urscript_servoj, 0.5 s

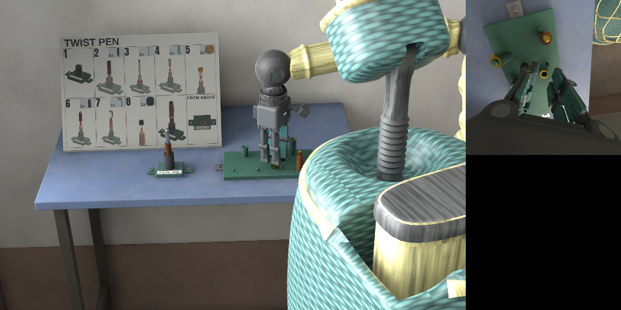R joints 107 40 77 115 101 82 -145, 648 -80 53, 0 0 -100, -62 78 0, 27. Torso joints 483. Camera -835 635 1049, 79 -32 -52, -39 -92 -3
servoj([1.8602, 0.6926, 1.3354, 2.0128, 1.7545, 1.4339, -2.5319])
rq_move(193)
set_torso([0.483])

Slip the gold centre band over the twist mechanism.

servoj([1.8500, 0.6914, 1.3296, 2.0139, 1.7431, 1.4250, -2.5558])
